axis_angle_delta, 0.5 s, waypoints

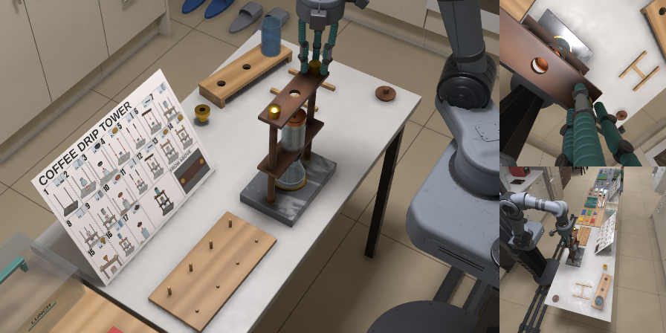R 490 -41 335, 0 1 -100, 100 -9 0, 35. Base. Camera -72 1065 1369, 37 -56 -74, -83 -55 0

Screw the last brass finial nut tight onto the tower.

position: -0.1 0.0 0.0; rotation: 0.00 0.00 1.00 53.7
base: 0.0 0.0 0.0
